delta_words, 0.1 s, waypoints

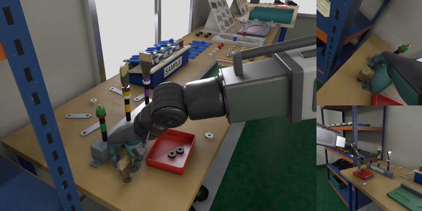R -84 428 404, 0 100 -1, -87 0 49, 32, tips 15 24 122, 24 71 123, 6 71 123, -8 30 75, -18 32 66. Camera 480, 0 53 85, 100 0 0

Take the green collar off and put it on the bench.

R left 1 up 40 tipaway 0 close 1t501499499i500500500m500501500r500501502l500501505
